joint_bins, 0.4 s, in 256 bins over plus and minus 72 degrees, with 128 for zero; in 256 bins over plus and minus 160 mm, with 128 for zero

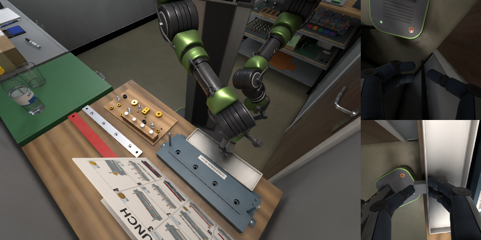R joints -45 25 56 36 -95 66, 396 182 28, 4 2 -100, 92 -39 3, 20, tips 0 -19 144, 12 19 146, -12 19 146. L joints -20 -32 106 -34 -94 -57, 209 240 -27, 0 0 -100, -15 99 0, 20, tips 0 19 129, 12 -17 130, -12 -17 130. Torso joints 767. Base. Camera 733 97 604, -55 -17 -82, -33 95 2

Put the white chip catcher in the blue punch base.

131 131 123 127 128 124 11 128 128 128 128 128 128 128 128 128 128 128 128 128 128 128 40 128 128 128 128 128 128 128 128 128 128 128 128 128
